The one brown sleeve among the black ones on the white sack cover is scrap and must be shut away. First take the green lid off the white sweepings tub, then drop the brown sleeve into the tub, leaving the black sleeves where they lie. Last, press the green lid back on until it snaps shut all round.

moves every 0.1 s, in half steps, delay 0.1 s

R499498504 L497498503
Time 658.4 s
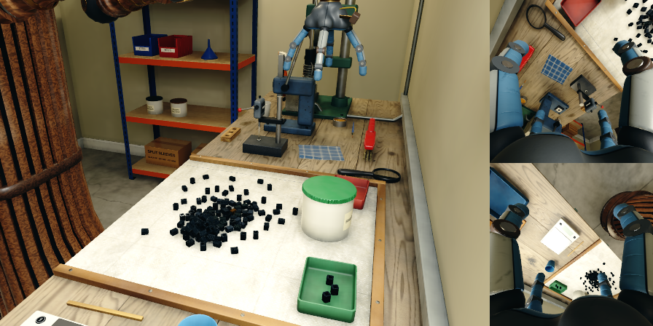C524 R398550355500600500532500595195t500390679i609500679m500609679r391500679e452480443 L558548540500600500468500405195t500610679i610500679m500390679r390500679e460490504

Li503500499r497500499
Li513500495r487500495
Li523500489r477500489
Li529500483r471500483
Li523500484r477500484
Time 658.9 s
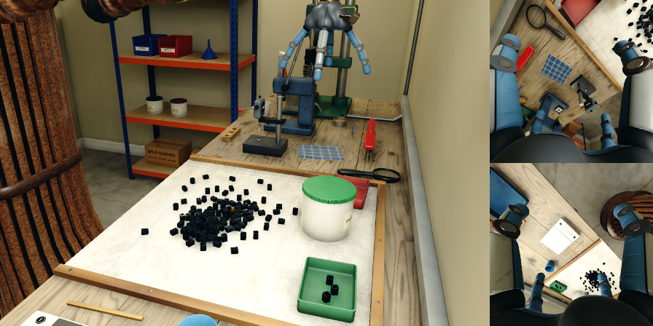C524 R398550355500600500532500595195t500390679i609500679m500609679r391500679e452480443 L558548540500600500468500405195t500610679i631500669m500390679r369500669e460490504

Li514500489r486500489
Li507500494r493500494
hold
Lt500499500m500501500
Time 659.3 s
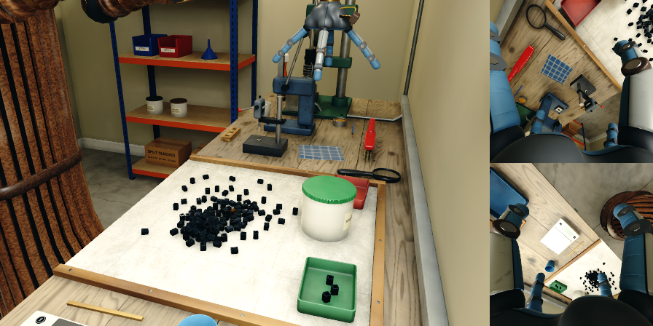C524 R398550355500600500532500595195t500390679i609500679m500609679r391500679e452480443 L558548540500600500468500405195t500610679i645500658m500390679r355500658e460490504

R512498509499496496500 Lt500494500m500506500
R536502521496490489500 Lt500489500m500512500
R562504533494486480500 L499500504t500489500m500512500
R580506544492482473500 Lt500491500m500511500
